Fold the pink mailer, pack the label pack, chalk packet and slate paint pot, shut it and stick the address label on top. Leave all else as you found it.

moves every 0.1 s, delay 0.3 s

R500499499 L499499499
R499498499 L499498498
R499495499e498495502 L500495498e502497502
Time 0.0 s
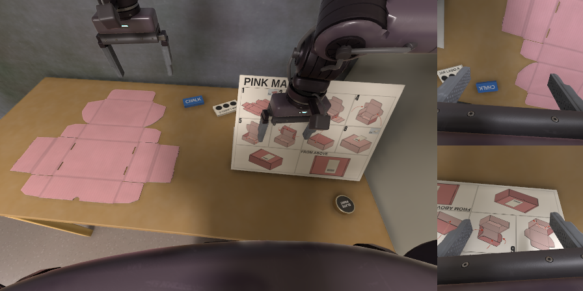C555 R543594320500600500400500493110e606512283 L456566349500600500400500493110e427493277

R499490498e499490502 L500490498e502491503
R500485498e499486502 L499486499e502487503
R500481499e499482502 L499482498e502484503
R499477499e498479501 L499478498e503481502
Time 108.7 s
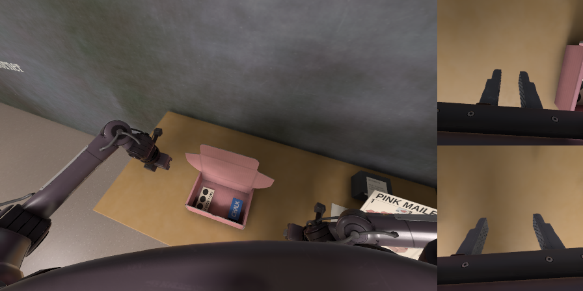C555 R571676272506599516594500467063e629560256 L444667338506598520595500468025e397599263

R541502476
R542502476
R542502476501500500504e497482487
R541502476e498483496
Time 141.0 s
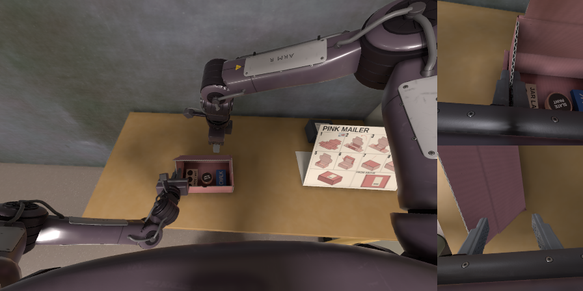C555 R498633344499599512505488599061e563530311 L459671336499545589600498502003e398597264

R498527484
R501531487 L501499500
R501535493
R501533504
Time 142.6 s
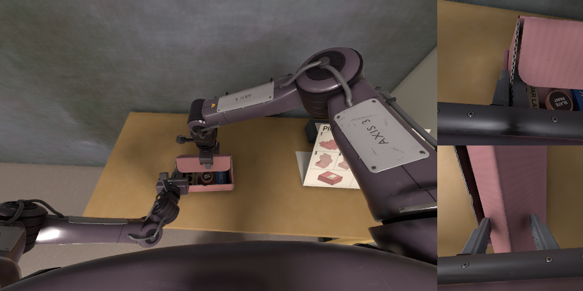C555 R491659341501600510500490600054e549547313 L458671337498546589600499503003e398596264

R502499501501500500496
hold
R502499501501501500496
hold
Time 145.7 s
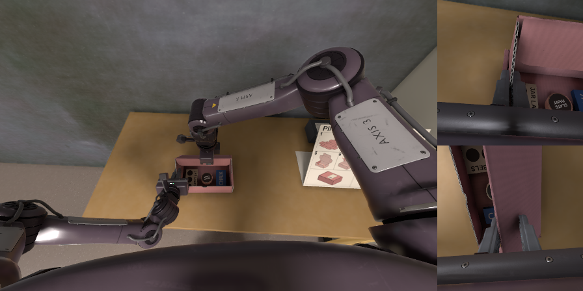C555 R491659341500599511501489599025e549547313 L459671336499545589600498502003e398596264

L501497496
R501500499 L500492485
L497487476498500500500
R501500499500500500500 L490485478494501501503
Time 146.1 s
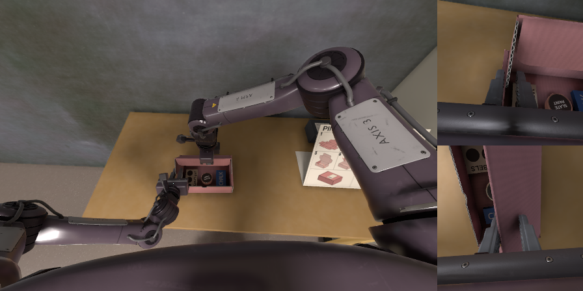C555 R491659341500599511501489599024e549547313 L459671336499545589600498502016e398597264

L482486485490502501500
R501501498499500500506 L479487490488502501500
R501502498501500500500 L478488492488502501503
R501506494507500500500 L478491493487501501500
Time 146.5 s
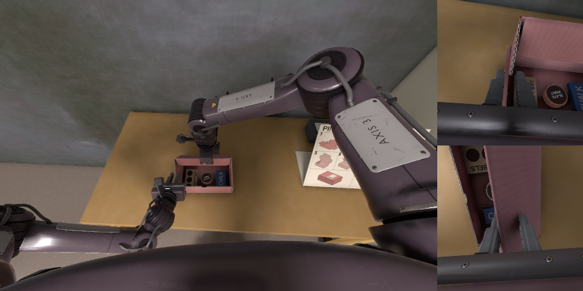C555 R491659341500599511501489599024e549547313 L456666329499549587600499501016e392593261

R501511490513500500500 L478493494487501501504
R501514488515500500500 L477494495487500500500
R501515488515500500500 L476494495487500500504
R502515489515500500500 L476494494487501500500
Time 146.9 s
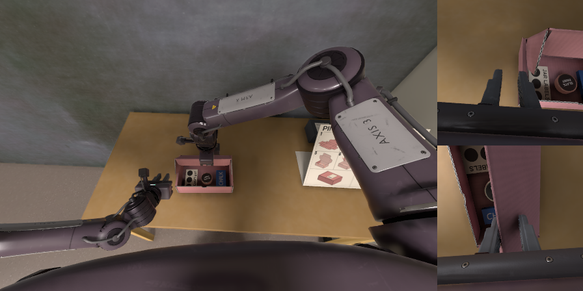C555 R491660341500599516501484599024e549547314 L446662325501564576600500499022e380578253

R502516490514500500500e494524498 L479495494488500501500
R502516492514500500500e496530497 L488497495492500501500
R502517493515500500500e494533495
R502517494515500500500e494536492 L501500499499500500500
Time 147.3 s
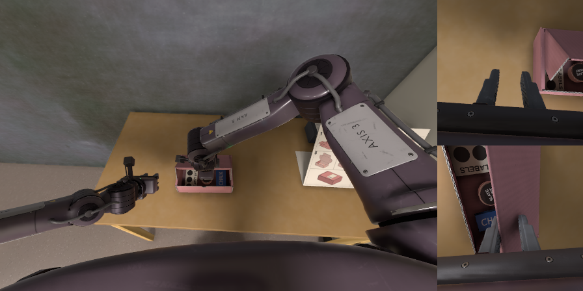C555 R491665336501591541501459591023e546551313 L436659324501578563600500499030e374566246

R502515494513500500510e495533491
R502509496507500500500e497519494
hold
hold
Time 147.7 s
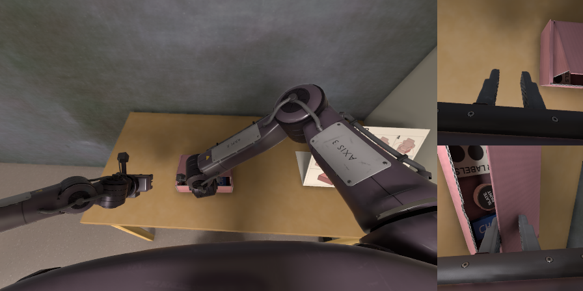C555 R491672334501578562500438578024e543565311 L432658322501582557600500499030e373564245

hold
hold
R501500500499501500511
R501500498496501500500
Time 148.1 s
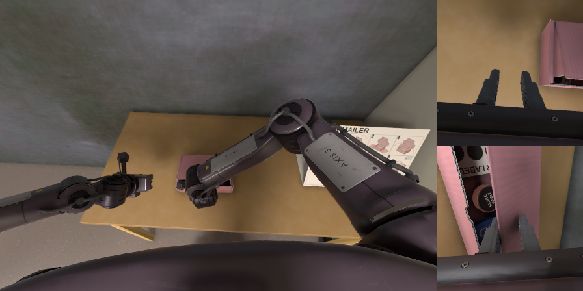C555 R491674333501574568500432574023e543570309 L432658322501582557600500499030e373564244

R501501495492500501512
R501501493490500501500
R501500493489500500514
R501500491486500500500
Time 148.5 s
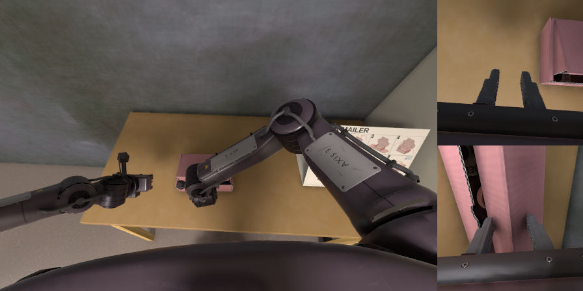C555 R491675332501576565501435576046e543570310 L432658322501582557600500499030e373564244

R501499491485500501508
R501499490485500501500
R501500490486500500500
R501503490487500500500
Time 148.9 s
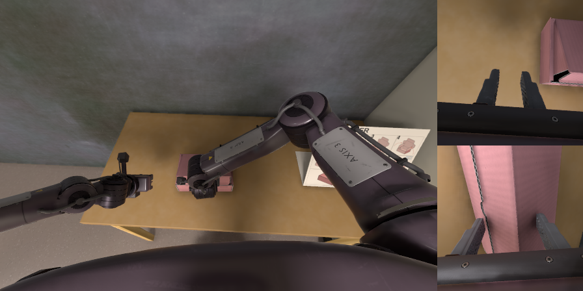C555 R491675329501586550501450586073e547567311 L432658322501582557600500499030e373564244

R500506491489500500500
R501510493491500500500
R501512494492500501500
R501512496494500501500
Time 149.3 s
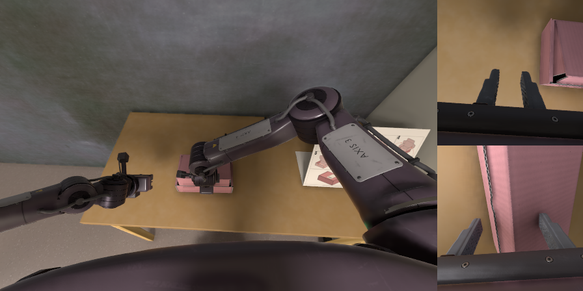C555 R491675325500595531501469595080e551565312 L432658322501582557600500499030e373563244

R501512497495500500500
R501510498
R501507499
hold
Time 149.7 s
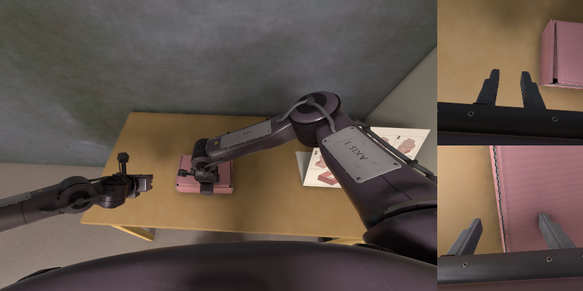C555 R491680323500598520501480598080e552568311 L432658322501582557600500499030e373563244

hold
hold
hold
hold
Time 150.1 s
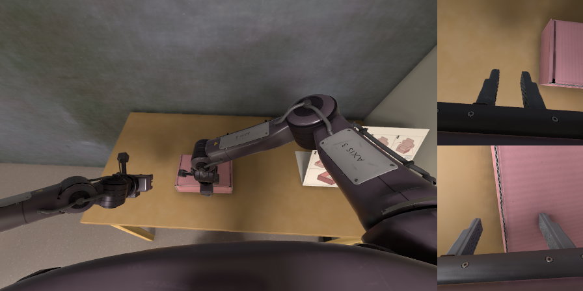C555 R491682324500598519501481598080e551569312 L432658323500582557600500499030e373564245

hold
L501499501
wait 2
R502504499497500500497 L500500500
R503489502
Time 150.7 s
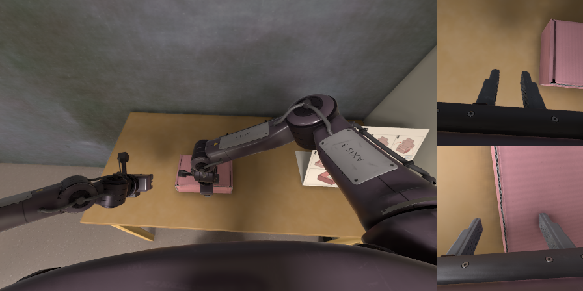C555 R491682324500598520501480598080e551569312 L432658323501582557600500499030e373564245

R505473508498500501500
R511471520500500504496
R519478528500500506496
R522483532500500506500
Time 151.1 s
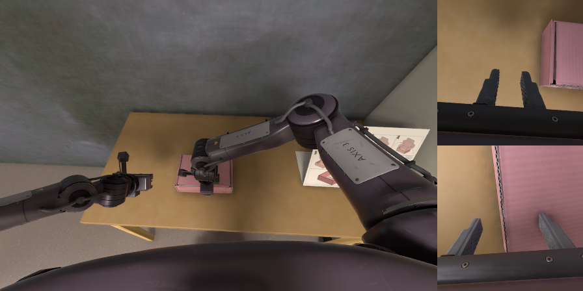C555 R491681324500598518501482598080e552568312 L432658323501582557600500499030e373564245

R521485534500500506496 L502499499
R520486534500500507500
R519487532501500506496
R512492519501500504500
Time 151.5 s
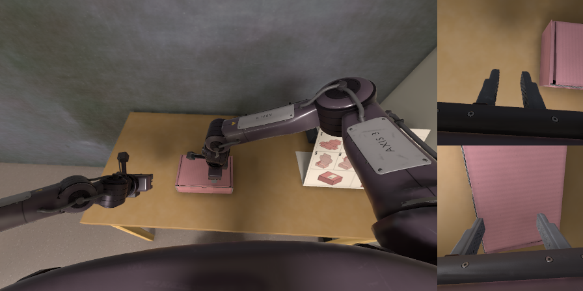C555 R498670335493598517502483598073e564560313 L432658322501582557600500499030e373564244

R504496505500500502496
R501499499500500500500
R501500498500500499496
R501500498500500500500
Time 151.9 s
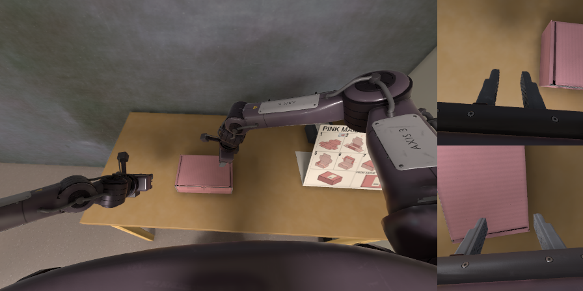C555 R504665348485597518504483598065e573556312 L432658322501582557600500499030e373563244

R501500499500500500496
hold
R501500498500500500496
R501499498
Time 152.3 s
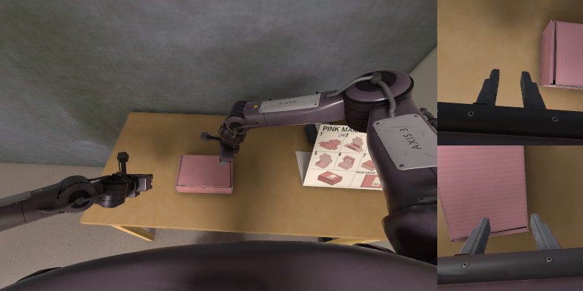C555 R505664348485597517504483598057e574556312 L432658322501582557600500499030e373563244

R501499499500500500496
hold
R501500499500500500496
hold
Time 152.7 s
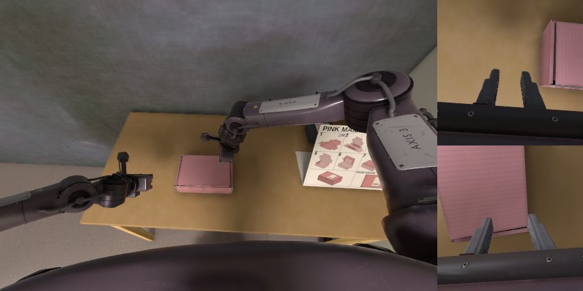C555 R505665348485597517504483598049e573556312 L432658322501582557600500499030e373563244

R501499499500500501496
hold
R501499498500500500496
hold
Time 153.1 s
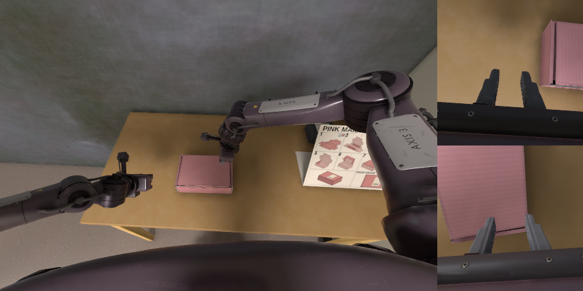C555 R505665348485597517504483598041e573556312 L432658322501582557600500499030e373563244

R500500497501500500486
R491507486
R481514472500501500489
R475517465
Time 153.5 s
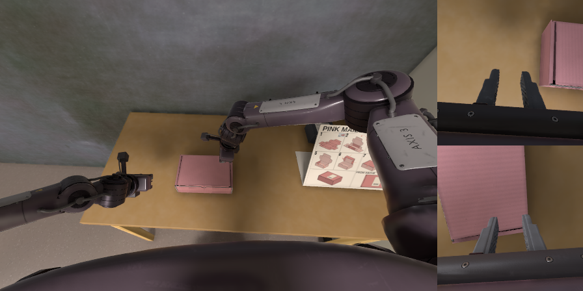C555 R505665348485597517504483599033e574556312 L432658322501582557600500499030e373564244

R475517464500500500493
R479517469
R484518476500501500500
R492516487
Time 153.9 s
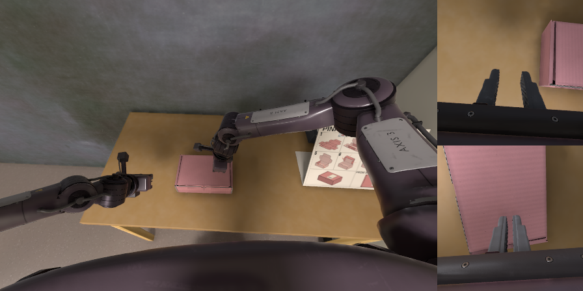C555 R497670338485597518505483598007e569561312 L432658322501582557600500499030e373563244

R499512497
R501506500
R501503500
hold
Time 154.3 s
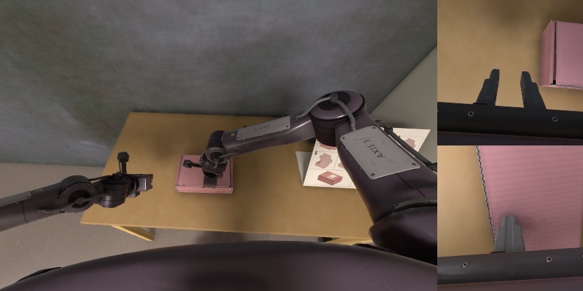C555 R490678328486597518505483598000e562567312 L432658323501582557600500499030e373564244

hold
R501497500 L509507502493500500494
R504491499 L518514504487500500488e512513536
R520490497496499498500 L521515505484500501500
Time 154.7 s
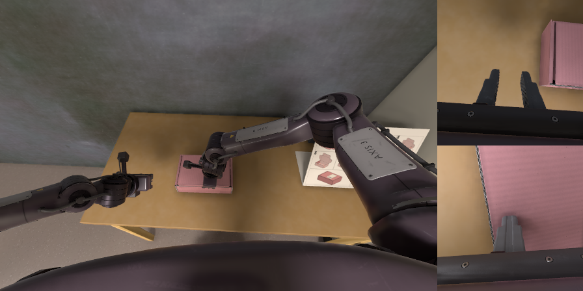C555 R489679329485597518505483598000e561568312 L432658323501582557600500499030e373564245

R537493494492498494500 L520514504484501501487
R544496494492499493500e517488500 L520514502484500501500
R544499494493499494500e517491499 L520514501484500501496
R543501496493500494500e517494498 L519514502484500500500
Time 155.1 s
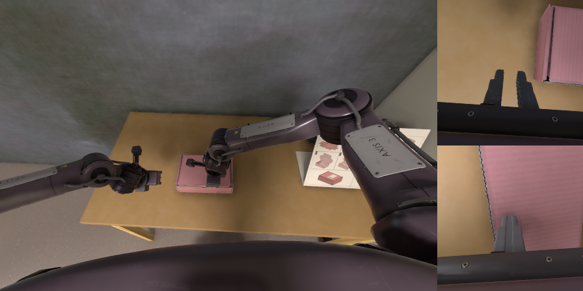C555 R496676327488598513504487599000e565565312 L439664324501591541600500498012e378568256

R539505497494500494500e512498498 L519514503484500500495
R523510499497500496500e503502499 L519515503485501501500
R508514500 L518516502486501501500
R501510499499500500500 L513516501491500500500
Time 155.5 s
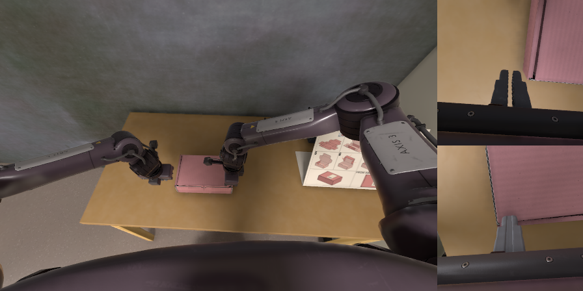C555 R514676326498600502502498600000e573561311 L447671326501598517600500499000e388574272

R499503498 L508515499497500500500
R496500498 L505510497
R494500498 L506503498
R495500499 L505500499
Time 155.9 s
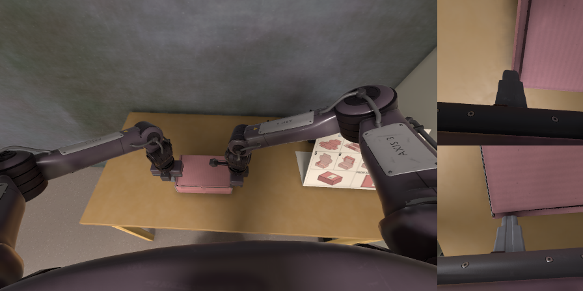C556 R518680325500600500502500600000e573563310 L453678327500600500600500498000e400579283

R497500500 L504499500500500499500
R497500500501500505500 L504499500500500495500
R497500500501500510500 L504499500500500490500
R498500499501500512500 L504499499500500488500
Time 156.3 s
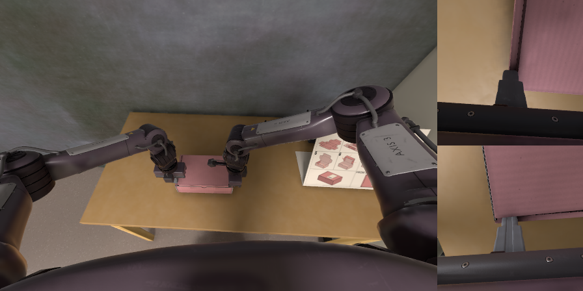C555 R516680326500600500502500600000e572563311 L455680327500600500600500498000e403581284

R498499499500500512500 L503498499500500489500
R498498499500500508500 L503498499500500493500
R498497500 L503497500
L503496500
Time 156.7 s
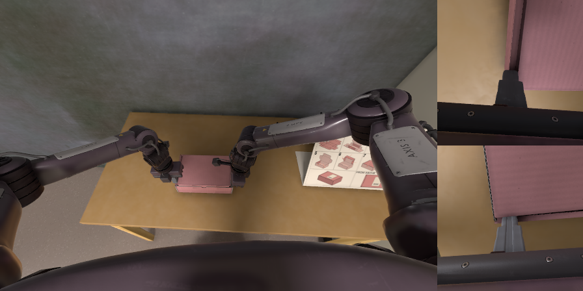C555 R516680326487599500502500600000e579563309 L455680327513599499599487498000e399581281

R498496499 L502495500501500499500
R504495499503500502500 L496495499504500498500
R510496499507500503500 L490496500507501497500
R514502500512500502500 L487502501512501497500
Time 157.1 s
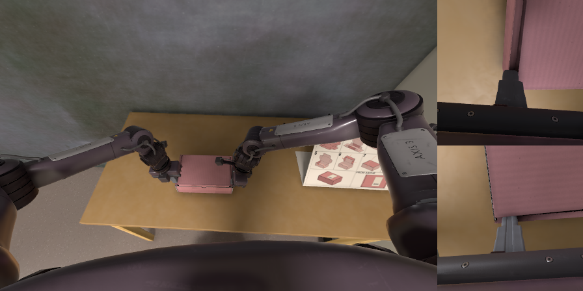C556 R516680326483599500502500600000e583563308 L455680327516599499599484498000e397580279

R511507502516500502500e518509489 L490507502516500497500
R507510503518500501500e515516488 L494510503518500498500
R503509504519500500500e509516491 L498510504519500499500
R501509504518500500500e505518492 L500509503518500499500
